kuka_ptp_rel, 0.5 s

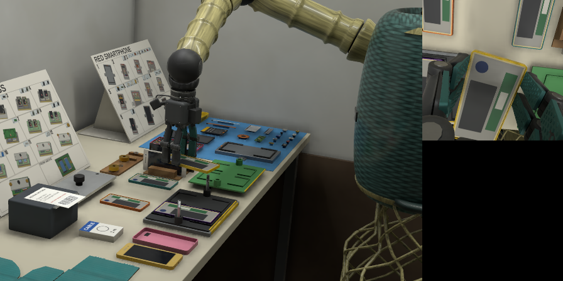R joints 111 9 67 101 108 69 -74, 645 169 919, 1 -1 -100, -38 -93 0, 66. Torso joints 595. Base. Camera 372 1862 1494, 11 -95 -30, -99 -13 7

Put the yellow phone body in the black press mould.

PTP_REL {A1 -3.28, A2 -4.75, A3 -0.48, A4 -0.57, A5 -3.19, A6 -2.32, A7 -3.15}
GRIP(59.8)
